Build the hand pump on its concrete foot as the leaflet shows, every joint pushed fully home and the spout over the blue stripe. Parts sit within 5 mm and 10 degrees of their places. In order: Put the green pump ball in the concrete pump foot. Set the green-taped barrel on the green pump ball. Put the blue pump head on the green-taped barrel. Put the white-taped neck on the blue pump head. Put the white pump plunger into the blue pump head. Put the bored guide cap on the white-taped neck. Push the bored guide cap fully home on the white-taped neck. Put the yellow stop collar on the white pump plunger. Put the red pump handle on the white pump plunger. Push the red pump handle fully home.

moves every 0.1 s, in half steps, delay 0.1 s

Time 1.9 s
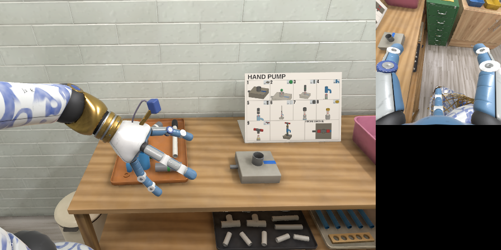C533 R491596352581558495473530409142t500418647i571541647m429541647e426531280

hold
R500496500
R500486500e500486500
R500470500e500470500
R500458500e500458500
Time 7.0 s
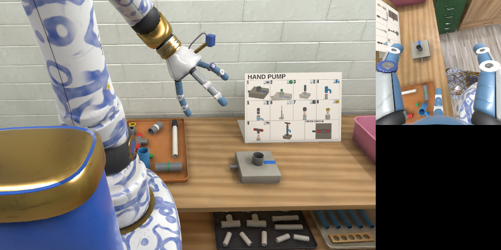C533 R509582402560579492444535424142t500418647i571541647m429541647e458495334

R390622584536578558500
R386622593535590556500
R387620600531600554500
R396612599525606550500e527536625
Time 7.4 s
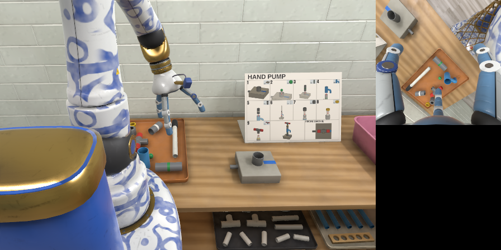C533 R482612422515598490402513488142t500418647i571541647m429541647e460497368

R410604597519608546500
R430594589513602538500
R446582576507592532500
R462570562504580525500
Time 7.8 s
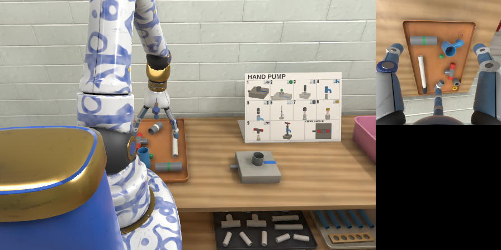C533 R466630439486599498415489551142t500418647i571541647m429541647e465504387

R477554547503564519500
R488534529502542513500
R496516513503520505500
hold
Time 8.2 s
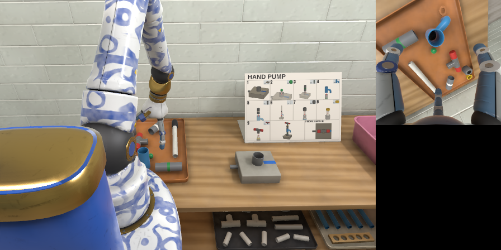C533 R461640448475597506444481581142t500418647i571541647m429541647e469513399

R500500500
R500498500501500502500
hold
R500500500t500502500i496498501m504497501
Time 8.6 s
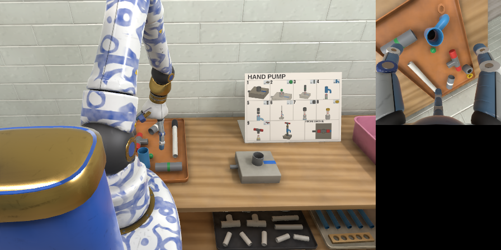C533 R461640448475597507445480581142t500418647i571541647m429541647e469513398

Rt500518506i481489506m519489506
Rt500529508i480489506m520489506
Rt500529506i480489504m520489504
Rt500522502i480488502m520489502
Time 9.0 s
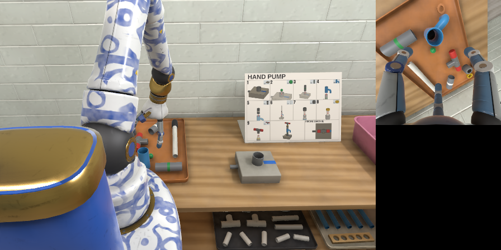C533 R461641448475597507445480581100t500445654i552530652m448530652e470513399

Rt500513500i480488500m520488500
Rt500510499i483490499m517490499
Rt500510498i488493498m512493498
Rt500511496i492495497m508495497
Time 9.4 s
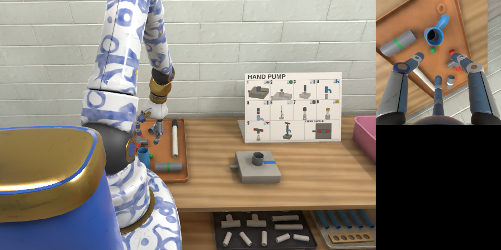C533 R461641448475597507445480581057t500461653i531518652m469518652e470513399

Rt500511496i494496497m506496497
Rt500510495i495497497m505497497
Rt500507496i495497497m505497497
hold
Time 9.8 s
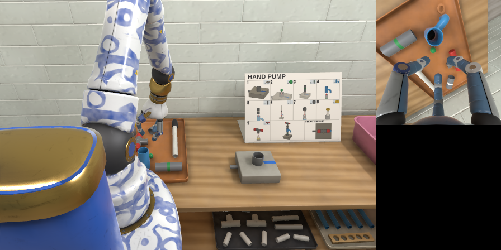C533 R461641448475597507445480581039t500473648i524514649m476514649e470513399

R500508500t500502499
R502522499
R503542501500502500500
R498562501
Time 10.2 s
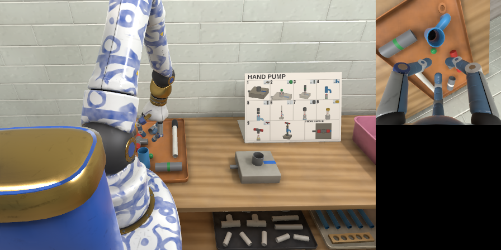C533 R461645448475596507445480581033t500476646i522512647m478512647e471516402

R495574503499502498500
R492576502
R490568503
R492558502
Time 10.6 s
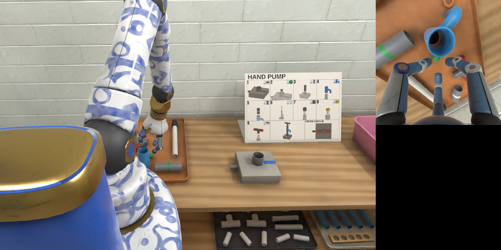C533 R460661449475597506446481582033t500476646i522512647m478512647e475526411

R492544502
R496528500
R497514499
hold
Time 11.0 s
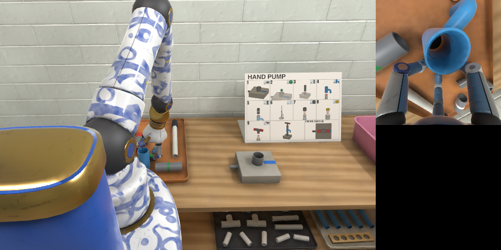C533 R458668449475597506446481582033t500476646i522512647m478512647e477532414

hold
R500500500
hold
R500492500
R503480501
R508462498
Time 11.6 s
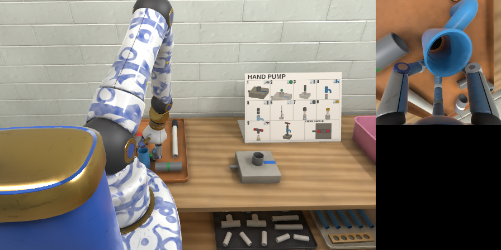C533 R458667449475597507446481582033t500476646i522512647m478512647e477531414

R512440496e482454469
R512428496e476446461
R512430496e478452460
R510442497e483462466
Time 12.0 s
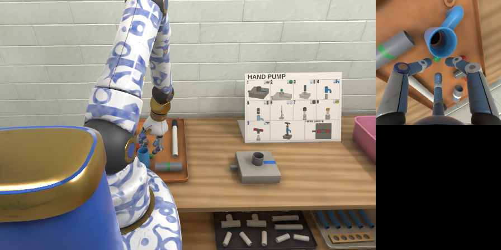C533 R460656448475597507446480582033t500476646i522512647m478512647e474522408

R507462496e489476479
R504478498
hold
hold
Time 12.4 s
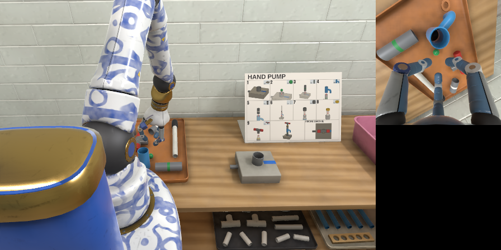C533 R462647448475597507446481582033t500476646i522512647m478512647e471516402

hold
R498516501
R494536501
R490558503
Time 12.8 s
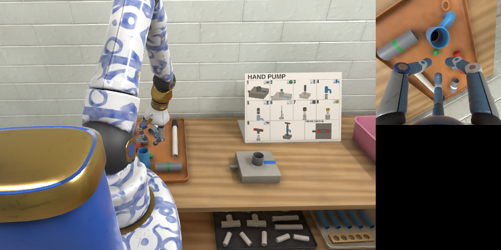C533 R462648448475597507446481582033t500476646i522512647m478512647e471517403

R488570504
R488568504
R490558503
R492540502
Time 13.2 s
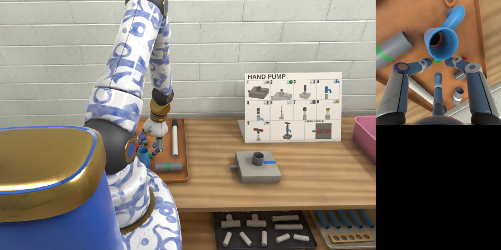C533 R460661448475597506446481582033t500476646i522512647m478512647e475527411

R496522500
R497510499
hold
hold
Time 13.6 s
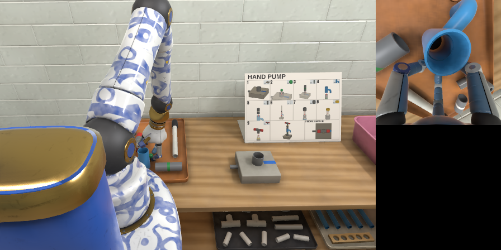C533 R458668449475597507446481582033t500476646i522512647m478512647e476531415

hold
R502486499
R506470499
R510448497
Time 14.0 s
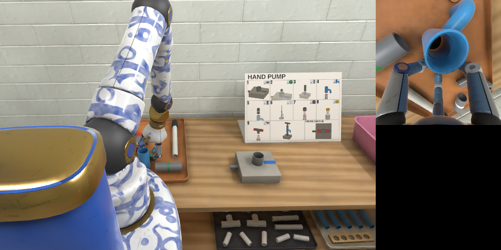C533 R459665448475597507446481582033t500476646i522512647m478512647e476529413

R512434496
R512430496
R511434499
R508452498
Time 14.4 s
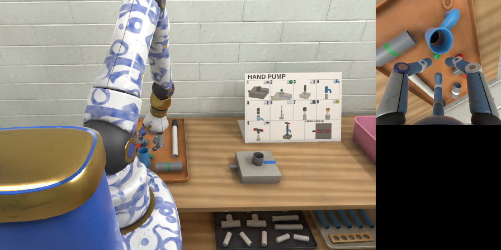C533 R461652448476597507446480582033t500476646i522512647m478512647e474521407

R505470497e487482482
R504486498e490492494
hold
hold
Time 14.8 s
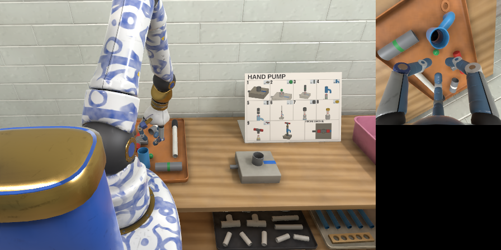C533 R462647448475597507446481582033t500476646i522512647m478512647e471516402

hold
R496516502
R495536503
R490560503
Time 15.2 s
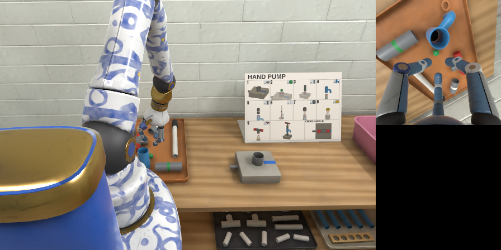C533 R461650448475597506446481582033t500476646i522512647m478512647e472518405

R487572502
R488570504
R490558503
R492540502
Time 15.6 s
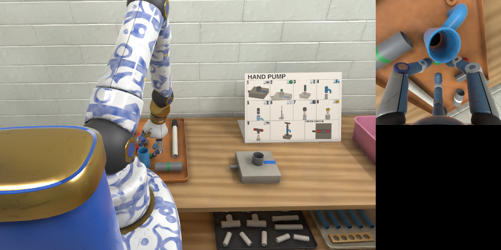C533 R459664448475597506446481582033t500476646i522512647m478512647e475529413

R496524500
R498510501
hold
hold
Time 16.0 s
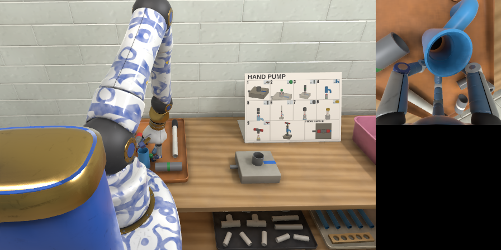C533 R458668449475597507446481582033t500476646i522512647m478512647e476532415

hold
R502486499
R505470497
R509450496
R513432498
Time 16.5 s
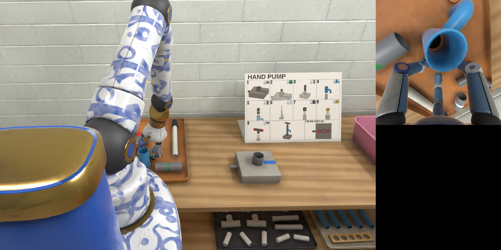C533 R459664448475597507446480582033t500476646i522512647m478512647e475527411

R512428496
R512434496
R510452497
R506470499
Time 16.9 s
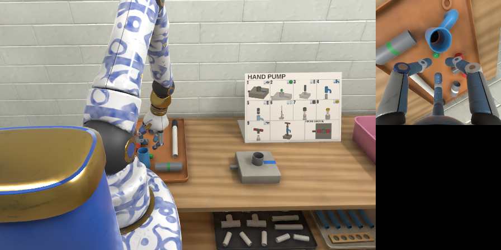C533 R461651448476597507446480582033t500476646i522512647m478512647e473519405

hold
hold
R500500500
hold
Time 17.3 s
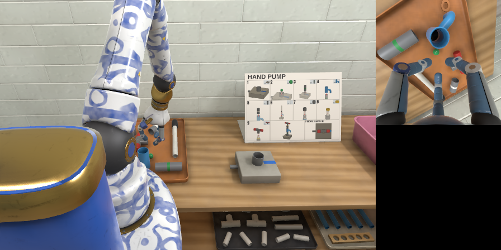C533 R462647448475597507446481582033t500476646i522512647m478512647e472516402

R500502500
R496516502e497510513
R492534502e503522523
R488556504e511538535
R487572502e519550542
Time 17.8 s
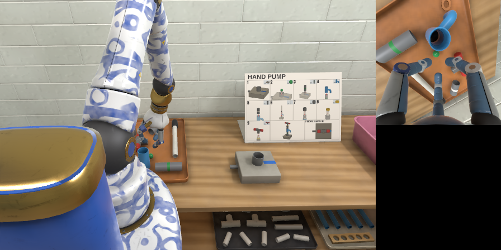C533 R461654448475597506446481582033t500476646i522512647m478512647e472521407

R488570504e519550538
R490558503e516544532
R494538501e512530519
R496524500e508520512
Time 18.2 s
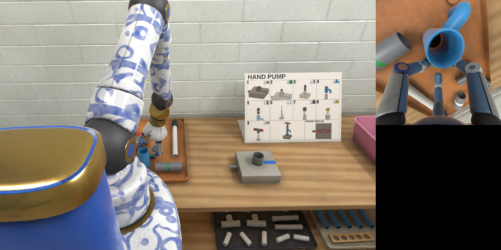C533 R459665449475597506446481582033t500476646i522512647m478512647e475529413

hold
R500502500
hold
hold
R502486499
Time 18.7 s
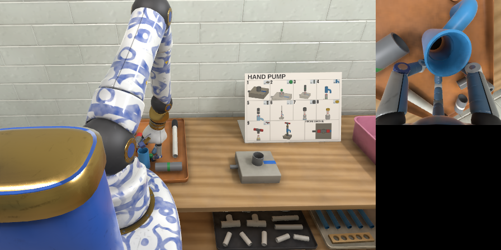C533 R458668449475597507446481582033t500476646i522512647m478512647e476531414

R504470498
R508448498
R512434496
R513430496
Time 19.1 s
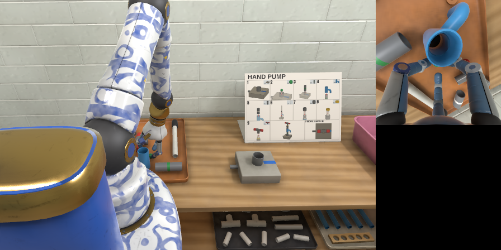C533 R460660448475597507446480582033t500476646i522512647m478512647e474524409

R512434496
R508450498
R506470499
R504486500
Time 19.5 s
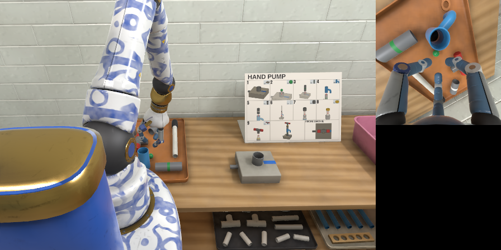C533 R462648448476597507446480582033t500476646i522512647m478512647e471516402

hold
hold
hold
R496516500
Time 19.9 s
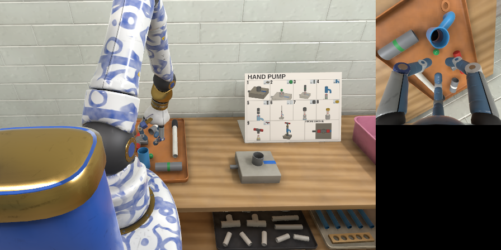C533 R462647448475597507446481582033t500476646i522512647m478512647e471516402

R492536502
R490558503
R488570504
R488568504
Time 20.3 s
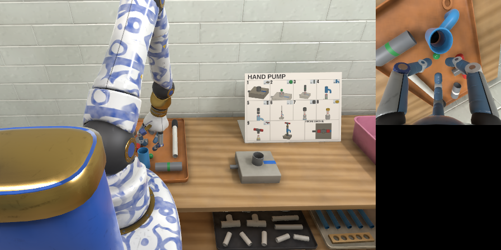C533 R460658448475597506446481582033t500476646i522512647m478512647e474524409

R490556503
R491540500
R496522500
R498510501
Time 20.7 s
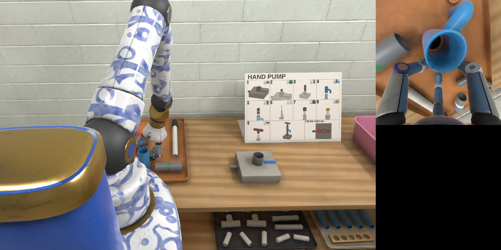C533 R458666448475597506446481582033t500476646i522512647m478512647e476530414

hold
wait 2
Rt500505500i495497499m505497499
hold
Rt500505500i495497500m505497500
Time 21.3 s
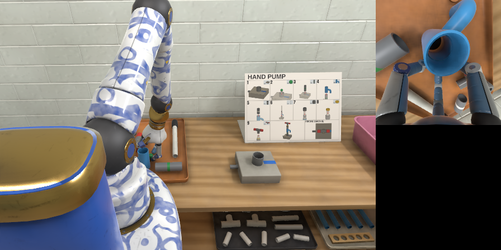C533 R458667449475597507446481582030t500477646i521512647m479512647e476531414

Rt500505500i496498500m504498500
Rt500505500i496498500m504498500
Rt500505500i495498500m505497500
Rt500499500i496498500m500499500
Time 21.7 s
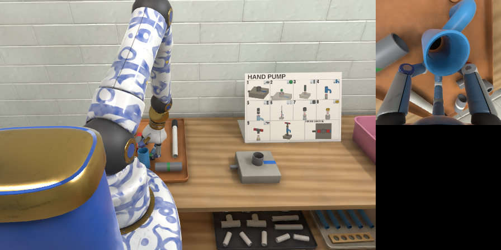C533 R458667449475597507446481582018t500484647i515508647m484509647e476531414

Rt500502499i497498499m503497498
Rt500507497i493496496m509494495
Rt500510496i491495494m512494494
hold
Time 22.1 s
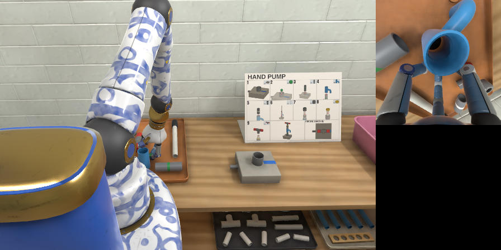C533 R458667449475597507446481582016t500484647i513507647m485508647e476531414

Rt500508496
Rm510493495
hold
hold
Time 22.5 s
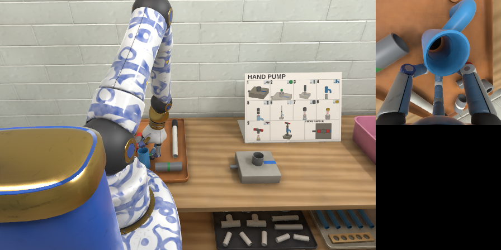C533 R458667449475597507446481582015t500486646i513508646m486509647e476531414

R500480500
R502456499502502499500e480464479
R513424498506508495500
R526402494512514492500
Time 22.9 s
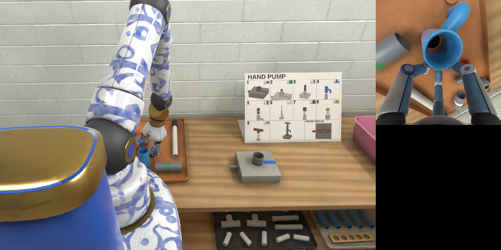C533 R459661448476597508447480582015t500485646i513508646m486509647e473524409

R544394489518522487500
R560398486524528481500t500509496i490494495m512492493
R572408484528534479500t500510495i488493493m513491492
R580420482528538479500m514491492
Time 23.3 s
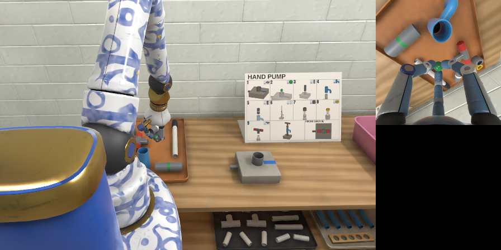C533 R469640447489596526458472587014t500486646i513507646m486509647e471506389

R592430478525544483500
R598438477522548487500
R605450478518552491500
R608460479516554496500
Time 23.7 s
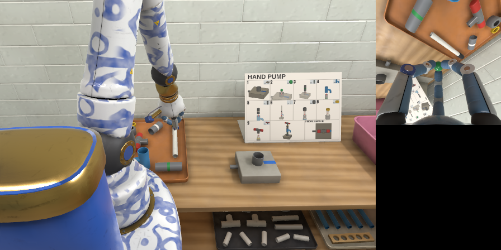C533 R487626444509591542480461590014t500486646i513507646m486508646e471500376

R610470478513554503500
R614478478509554509500
R615486480503552514500
R618492481501552520500e495516547
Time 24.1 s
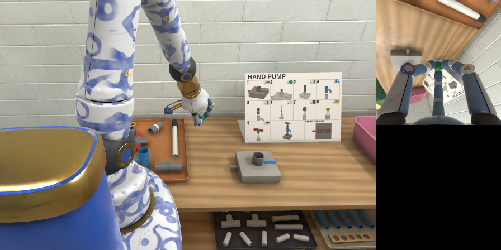C533 R514618439524587542522453585014t500486646i513507646m486508646e472499372

R618502481498548523500i490494494m512492493
R617514479496544527500t500508496i491495495m511493494
R615528480492538529500t500507497i492495496m509493495
R611540480493532530500
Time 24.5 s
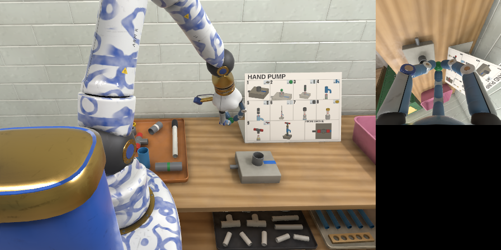C533 R538620435520593532557462573014t500485646i513507646m486509646e478507386

R596552481494524528500m510493495
R577560484496518524500t500509496i490495495m512493494
R551552490498514514500t500511495i489494494m513492493
R529536495501508506500i488493493m513491492
